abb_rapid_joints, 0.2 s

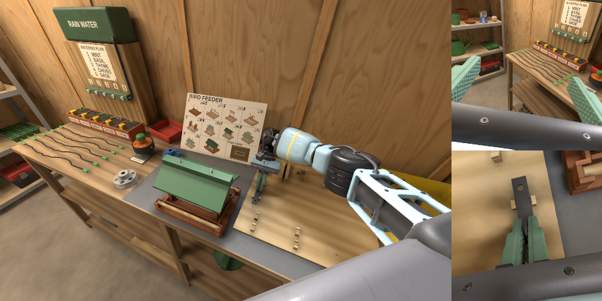R joints 79 29 -84 40 -73 96 -131, 507 -287 38, -41 36 -84, 64 76 1, 6. L joints 2 40 75 139 -113 79 -6, 285 556 436, 98 19 -9, 17 -97 -17, 110. Torso joints 514. Base. Head -16 38. Camera 99 -24 592, 76 -22 -62, -28 -96 0
T_ROB_R: MoveAbsJ [78.8,28.9,-83.7,39.5,-73.0,96.1,-131.3], vmax, fine, tool0;
T_ROB_R: g_MoveTo 5.7;
T_ROB_L: MoveAbsJ [2.4,40.1,74.5,138.9,-112.7,79.4,-6.5], vmax, fine, tool0;
T_ROB_L: g_MoveTo 110.0;
Set_torso [514.2];
Set_base [0.0,0.0,0.0];
Set_head [-16.4,38.0];

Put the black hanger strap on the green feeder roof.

T_ROB_R: MoveAbsJ [79.2,29.5,-83.6,40.7,-72.9,96.3,-130.6], vmax, fine, tool0;
T_ROB_R: g_MoveTo 0.0;
Set_base [0.1,0.1,0.0];
